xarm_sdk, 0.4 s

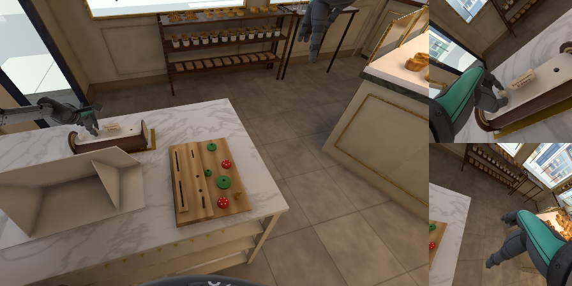R 588 -154 441, 0 0 -100, 100 0 0, 96, tips 15 -12 123, 21 106 124, 4 106 125, -13 107 122, -28 104 102. L 576 540 94, 4 3 -100, -93 -37 -5, 8, tips 16 -31 124, 16 -62 125, 7 -45 63, -10 -43 56, -22 -41 51. Base. Camera 81 9 626, 67 8 -74, 12 -99 0
right.set_servo_cartesian([588.5, -153.6, 440.5, 179.9, -0.1, 90.1])
right.set_gripper_position(850)
right.move_thumb(14.9, -12.0, 123.1)
right.move_index(21.1, 105.6, 124.2)
right.move_middle(4.0, 106.3, 125.3)
right.move_ring(-12.5, 106.7, 121.6)
right.move_little(-28.1, 104.4, 102.2)
left.set_servo_cartesian([576.3, 540.5, 94.4, -177.3, 0.5, -68.4])
left.set_gripper_position(69)
left.move_thumb(15.6, -30.7, 124.4)
left.move_index(15.9, -62.3, 125.2)
left.move_middle(6.9, -44.9, 62.5)
left.move_ring(-9.9, -42.6, 55.9)
left.move_little(-21.8, -41.5, 50.8)
base.move(0.0, 0.0, 0.0)

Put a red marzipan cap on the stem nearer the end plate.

right.set_servo_cartesian([588.5, -153.5, 440.5, 179.9, -0.1, 90.1])
left.set_servo_cartesian([576.2, 540.6, 94.2, -177.3, 0.5, -68.4])
left.set_gripper_position(140)
left.move_thumb(15.6, -24.7, 124.4)
left.move_index(15.9, -67.2, 125.1)
left.move_middle(6.9, -42.9, 69.8)
left.move_ring(-9.9, -40.4, 62.1)
left.move_little(-20.9, -39.3, 55.9)
base.move(0.1, -0.1, 0.0)
